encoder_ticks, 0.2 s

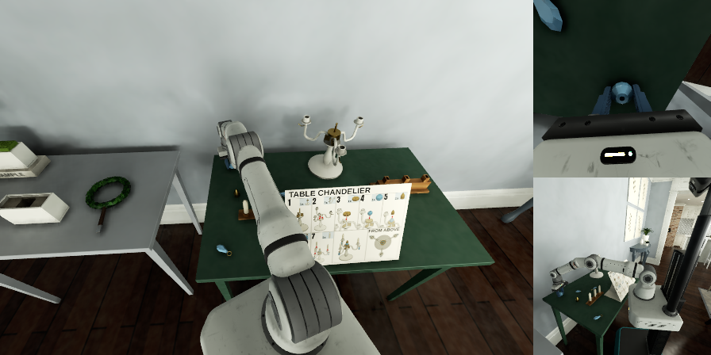R joints 8 79 41 0 59 -2, 794 -106 779, 1 0 -100, 11 99 0, 37. Torso joints 546. Base. Head -28 48. Camera -6 113 1576, 60 -31 -74, -46 -89 0
2141,2947,2515,2047,2722,2026,37,546,0,0,2048,1734,2591

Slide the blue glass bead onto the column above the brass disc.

2144,2916,2541,2047,2726,2029,33,546,0,0,2048,1734,2591
